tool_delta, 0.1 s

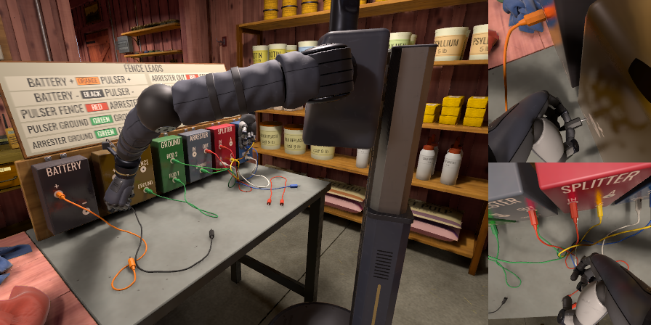R -11 277 1085, -4 48 -87, -13 87 48, 16, tips 17 25 106, 17 69 108, 7 43 74, -10 41 66, -22 39 59. L -401 413 825, 3 81 58, 55 -50 67, 2, tips 17 -34 106, 19 -57 107, 6 -45 63, -10 -43 55, -22 -42 51. Base. Camera 471, -1 31 95, 100 2 0

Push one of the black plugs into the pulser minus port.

R500500500500500500501t500500500i500501500m500500500r500500499l500500500 L506502502501505496498t503480489i504519487m500500500r500500501l500500500 B500500500
